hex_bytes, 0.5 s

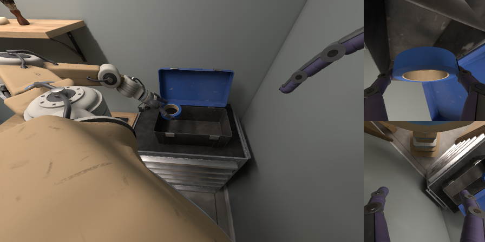R 205 95 100, 0 100 0, -65 0 76, 126, tips 0 -74 146, 0 74 147. L -63 444 471, 64 74 21, -30 -1 95, 102, tips 0 62 147, 0 -57 147. Camera 619, 0 75 66, 100 0 0

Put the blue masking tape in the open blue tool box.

7FA7FD8018008008010008008008008008008005C9670AB585F7FB84F4E1800800800800800800
